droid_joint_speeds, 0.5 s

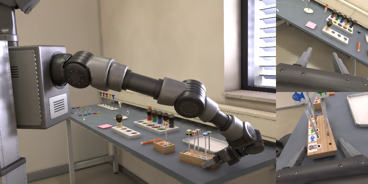R joints 24 75 -83 38 18 82 -121, 346 -680 22, 42 71 -56, 86 -51 0, 94. L joints 49 30 -48 119 -62 -54 -74, 583 85 181, 70 -43 -56, -47 -88 8, 60. Torso joints 690. Camera -829 -696 478, 96 26 -13, 25 -97 -5

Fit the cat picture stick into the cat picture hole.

[0.07, 0.21, -0.06, 0.22, 0.05, -0.02, 0.09, 0.15, 0.00, 0.00, 0.00, 0.00, 0.00, 0.00, 0.00, 0.46, 0.000]
